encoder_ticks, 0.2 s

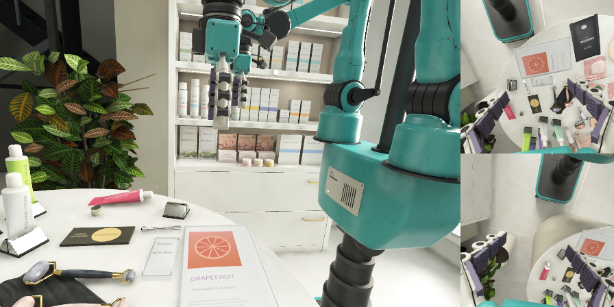R joints -3 2 119 0 90 3, 430 -160 282, 0 0 -100, 0 100 0, 116. L joints 3 20 118 0 90 -3, 539 208 267, 0 0 -100, 0 100 0, 116. Torso joints 247. Camera 586 635 320, -17 -96 -24, -99 16 7
2018,2070,3403,2048,3071,2078,116,2086,2270,3389,2048,3070,2009,116,247

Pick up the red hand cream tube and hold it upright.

2018,2072,3404,2048,3072,2078,110,2086,2270,3388,2048,3071,2009,110,247
